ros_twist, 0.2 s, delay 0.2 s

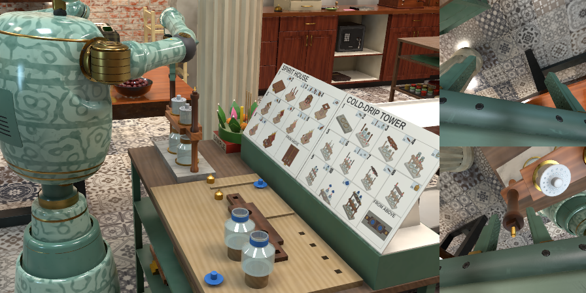R 540 40 1055, -1 0 -100, -68 -74 0, 42. L 375 397 1064, 0 0 -100, -43 90 0, 110. Base. Camera -728 -1352 1520, 69 62 -37, 68 -74 2

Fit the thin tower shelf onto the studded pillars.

right_twist: {linear: {x: -0.037, y: -0.090, z: 0.136}, angular: {x: -0.01, y: 0.01, z: -0.18}}
right_gripper: {position: 0.042}
left_twist: {linear: {x: 0.000, y: 0.000, z: 0.000}, angular: {x: 0.00, y: 0.00, z: 0.00}}
left_gripper: {position: 0.110}
cmd_vel: {linear: {x: 0.000, y: 0.000}, angular: {z: 0.00}}
